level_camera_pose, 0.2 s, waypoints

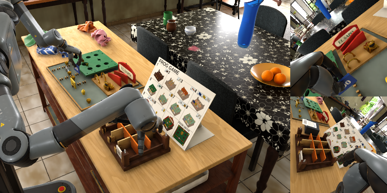R 0 701 729, -1 100 0, 29 0 96, 96, tips 17 -13 122, 29 106 123, 6 107 125, -18 107 121. L -412 833 1499, -2 100 -1, -82 -3 -58, 1, tips 17 -38 123, 24 -56 124, 6 -55 125, -13 -42 57. Base. Camera 983, 0 58 82, 100 1 0
R500675432499600500529500596096t500500500i500500500m500500500r500500500 L397708625498600499418497442001t500500500i500500500m500500500r500500500 B500500500

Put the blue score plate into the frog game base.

L404698624497600499418497442000t502482493i499510496m500510495
